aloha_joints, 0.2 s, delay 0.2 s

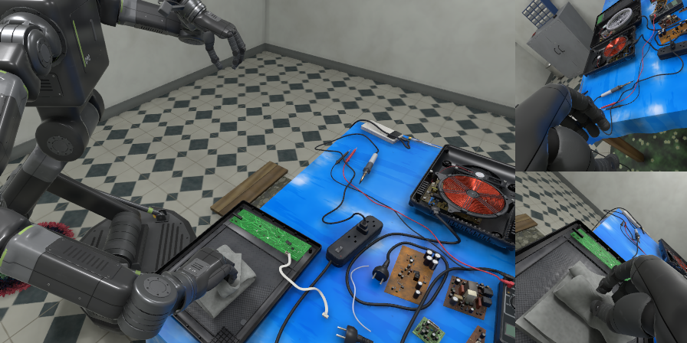R joints -1 71 -16 67 141 -62 -103, 373 -504 47, 18 24 -95, 56 77 30, 0, tips 20 54 122, 21 73 125, 3 51 127, -13 58 121, -27 60 109. L joints 72 16 -57 122 37 -104 58, 435 -22 326, 16 -7 -98, -93 33 -17, 28, tips 15 -25 124, 21 -68 125, 4 -68 125, -12 -69 122, -28 -71 109. Torso joints 266. Camera 428 -914 667, 8 77 -63, 99 -10 0
[1.248, 0.273, -0.989, 2.130, 0.640, -1.824, 1.016, 0.30, 0.015, -0.025, 0.124, 0.021, -0.068, 0.125, 0.004, -0.068, 0.125, -0.012, -0.069, 0.122, -0.028, -0.071, 0.109, -0.010, 1.248, -0.273, 1.167, 2.463, -1.087, -1.791, 0.00, 0.020, 0.054, 0.122, 0.021, 0.073, 0.125, 0.003, 0.051, 0.127, -0.013, 0.058, 0.121, -0.027, 0.060, 0.109, 0.266]

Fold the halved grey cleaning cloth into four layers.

[1.247, 0.273, -0.990, 2.130, 0.639, -1.823, 1.016, 0.30, 0.015, -0.025, 0.124, 0.021, -0.068, 0.125, 0.004, -0.069, 0.125, -0.012, -0.068, 0.122, -0.028, -0.070, 0.110, -0.015, 1.252, -0.278, 1.143, 2.486, -1.108, -1.828, 0.28, 0.014, 0.023, 0.124, 0.021, 0.065, 0.125, 0.004, 0.068, 0.125, -0.013, 0.067, 0.121, -0.027, 0.069, 0.109, 0.267]
